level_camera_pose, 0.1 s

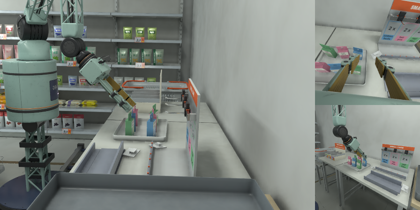R -122 291 1266, 70 71 -9, -12 -1 -99, 68. Base. Camera 458, 0 22 97, 100 -2 0
R470573567570571491488499401068 B500500500

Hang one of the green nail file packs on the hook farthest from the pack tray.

R462579575570571491487500401068
